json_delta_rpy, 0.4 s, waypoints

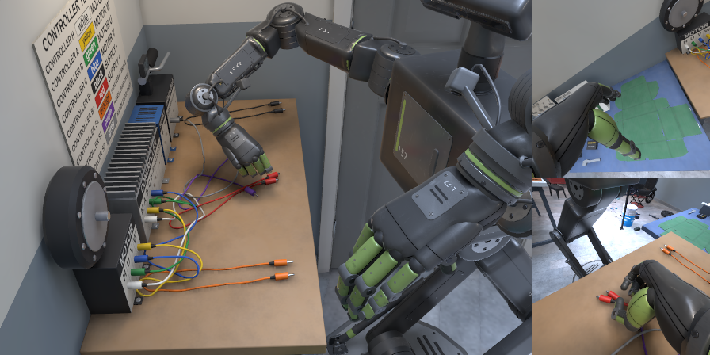R 314 -299 907, -41 -13 -90, -29 96 -1, 6, tips 18 31 106, 18 62 108, 7 43 74, -10 40 66, -21 39 60. L 329 333 1232, 0 0 -100, -100 0 0, 96, tips 15 12 123, 21 -106 124, 4 -106 125, -13 -107 122, -28 -104 102. Base. Camera 540 620 1634, -19 -76 -63, -96 26 -2

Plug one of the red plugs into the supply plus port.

{"right": {"position": {"x": -17.8, "y": -6.9, "z": -15.9}, "rotation": {"roll": 0.4, "pitch": 0.1, "yaw": 2.6}, "grip": 0.08, "thumb": {"thumb_x": 0.0, "thumb_y": -1.0, "thumb_z": 0.0}, "index": {"index_x": 0.2, "index_y": 0.2, "index_z": 0.1}, "middle": {"middle_x": 0.0, "middle_y": 0.0, "middle_z": 0.1}, "ring": {"ring_x": 0.0, "ring_y": -0.1, "ring_z": -0.1}, "little": {"little_x": -0.2, "little_y": 0.0, "little_z": -0.3}}, "left": {"position": {"x": -0.2, "y": -0.2, "z": 0.1}, "rotation": {"roll": 0.0, "pitch": -0.1, "yaw": 0.0}, "thumb": {"thumb_x": 0.0, "thumb_y": -0.1, "thumb_z": 0.0}}, "base": {"forward": 0.1, "left": 0.0, "turn_left": 0.0}}
